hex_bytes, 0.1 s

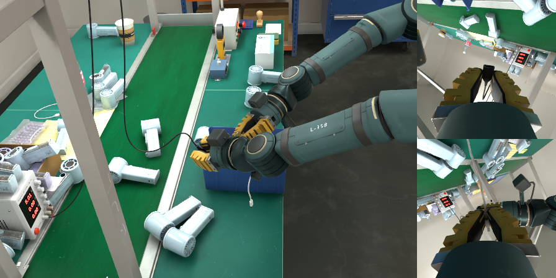R 32 607 777, -70 34 -63, 53 -35 -77, 3. L -62 604 741, -67 41 62, -56 26 -78, 14. Camera 1629, -5 61 79, 100 8 0

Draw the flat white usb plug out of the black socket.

7417E67708BE85A837FF28E08208727658487A5EAD
